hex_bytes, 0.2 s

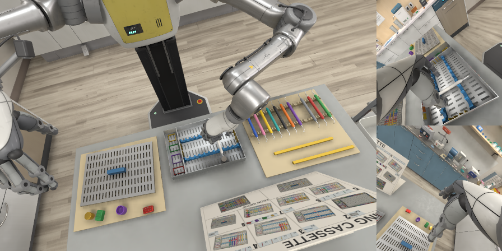R -329 326 136, 0 100 0, 21 0 -98, 104, tips 9 -10 133, 25 112 135, 7 113 135, -11 113 131. L 12 657 316, 5 100 1, 97 -5 22, 43, tips 12 -9 134, 16 -90 135, 7 -47 80, -11 -43 71. Base. Camera 721, -13 87 48, 99 15 0

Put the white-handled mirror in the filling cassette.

8008008008008008000008008008008008008008008008008008008008017FB80C7ED7FC7FFB8E80C7A8801800860801800800800800800800800800800
